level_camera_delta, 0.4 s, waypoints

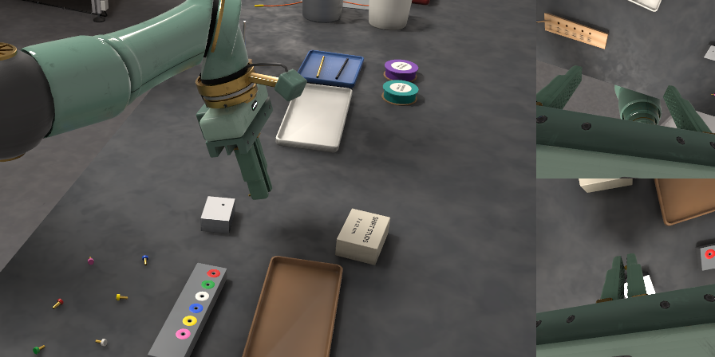R 7 503 765, 30 95 -9, -27 -1 -96, 6. L -61 321 1033, 0 100 0, -9 0 -100, 110. Camera 563, 2 54 84, 100 -3 0

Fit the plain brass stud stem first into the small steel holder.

R480491507491493462498 L500500500500500500500
